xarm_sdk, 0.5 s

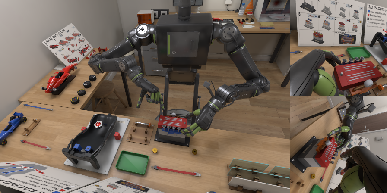R 444 -117 200, 55 2 -84, 1 100 4, 71, tips 15 -12 123, 16 105 124, 6 43 75, -10 40 66, -22 39 60. L 464 46 123, -4 -74 -67, -100 5 0, 70, tips 15 -4 125, 24 -89 125, 7 -89 125, -10 -40 66, -22 -39 60. Base. Camera 950 29 751, -70 -23 -68, -22 97 -10
right.set_servo_cartesian([444.4, -117.2, 199.7, 177.3, 33.0, 177.7])
right.set_gripper_position(632)
right.move_thumb(14.8, -12.0, 123.1)
right.move_index(15.6, 105.3, 123.9)
right.move_middle(5.8, 43.4, 74.5)
right.move_ring(-9.9, 40.0, 66.1)
right.move_little(-21.5, 38.7, 59.9)
left.set_servo_cartesian([464.2, 45.7, 123.4, -179.7, -47.9, -93.1])
left.set_gripper_position(621)
left.move_thumb(14.6, -4.0, 124.7)
left.move_index(24.1, -89.1, 125.0)
left.move_middle(6.5, -89.2, 124.9)
left.move_ring(-10.0, -40.1, 65.8)
left.move_little(-21.6, -39.3, 59.7)
base.move(0.0, 0.0, 0.0)

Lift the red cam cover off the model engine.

right.set_servo_cartesian([444.4, -117.1, 199.8, 177.3, 33.0, 177.7])
right.move_thumb(14.8, -11.9, 123.2)
right.move_index(15.9, 105.2, 124.1)
right.move_middle(5.8, 43.4, 74.4)
right.move_ring(-9.9, 39.9, 65.7)
right.move_little(-21.3, 38.7, 59.9)
left.set_servo_cartesian([464.3, 45.7, 123.1, -179.9, -47.4, -93.0])
left.set_gripper_position(507)
left.move_thumb(14.7, -11.1, 124.3)
left.move_index(24.1, -80.2, 125.0)
left.move_middle(6.5, -81.9, 124.9)
left.move_ring(-10.1, -40.0, 65.7)
left.move_little(-21.1, -39.4, 59.4)
base.move(-0.2, 0.1, 0.0)
